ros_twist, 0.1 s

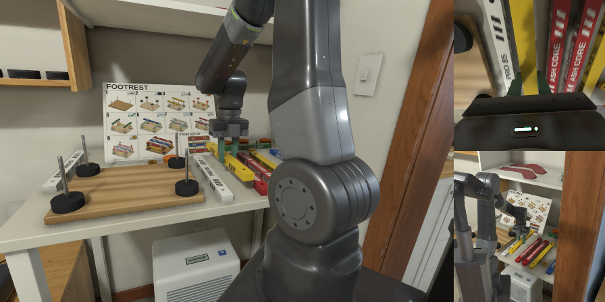R 369 -202 61, 0 0 -100, -53 -85 0, 29. Base. Camera 12 324 286, 54 -79 -30, -82 -58 4

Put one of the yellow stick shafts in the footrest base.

twist: {linear: {x: 0.030, y: 0.128, z: 0.206}, angular: {x: -0.01, y: -0.01, z: 0.73}}
gripper: {position: 0.000}
cmd_vel: {linear: {x: 0.000, y: 0.000}, angular: {z: 0.00}}
